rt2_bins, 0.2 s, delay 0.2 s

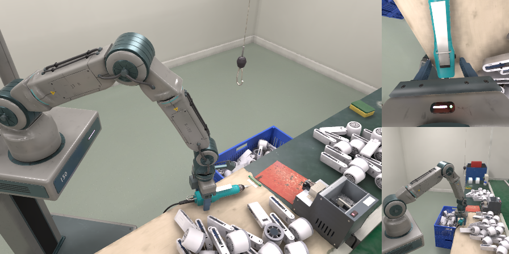R 584 41 768, 0 0 -100, 45 -89 -1, 71. Camera 635 -593 1593, -12 77 -63, 99 16 1

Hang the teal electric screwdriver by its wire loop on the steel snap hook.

0 128 128 126 129 129 128 184
